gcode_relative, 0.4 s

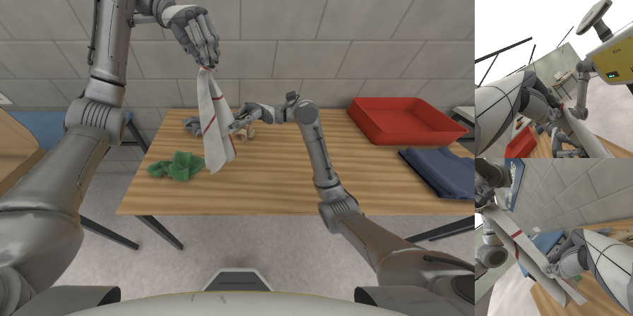R 576 17 291, -47 83 -31, 87 49 0, 0, tips 18 45 135, 26 53 136, 9 54 136, -11 51 132. L 576 75 482, -33 -47 -82, 47 67 -58, 0, tips 17 -39 135, 25 -54 136, 9 -55 137, -12 -51 131. Base. Head 0 49. Camera 135 0 623, 66 0 -75, 0 -100 0

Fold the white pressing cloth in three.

T1 G91 G1 X8.4 Y-37.6 Z8.4 A-6.4 B-5.2 C-5.1 S0.0
T1 M100 (thumb) 0.5 0.9 0.0
T2 G91 G1 X8.8 Y-6.7 Z-8.3 A1.4 B-0.6 C5.6 S0.0
